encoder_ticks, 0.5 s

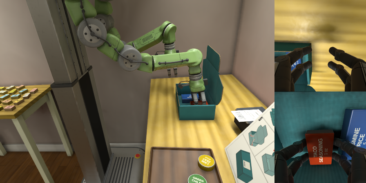R joints -22 11 23 52 150 93 84, 546 -23 29, 16 2 -99, -1 100 2, 49, tips 19 -32 146, 18 32 147, -18 32 147, -18 -32 146. L joints -5 -14 26 102 126 140 41, 422 169 135, 8 0 -100, 0 100 0, 36, tips 18 26 147, 18 -26 146, -18 -26 146, -18 26 147. Torso joints 811. Base. Camera 366 -829 521, -15 88 -44, 99 12 -10
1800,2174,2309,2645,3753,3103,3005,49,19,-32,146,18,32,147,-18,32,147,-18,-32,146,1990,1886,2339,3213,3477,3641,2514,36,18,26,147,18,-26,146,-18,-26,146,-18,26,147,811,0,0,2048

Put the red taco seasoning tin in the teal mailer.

1796,2176,2303,2639,3746,3096,3013,54,19,-35,147,18,35,147,-18,35,147,-18,-36,147,1991,1887,2340,3212,3476,3642,2512,36,18,26,147,18,-26,147,-18,-27,146,-18,26,147,810,0,0,2048
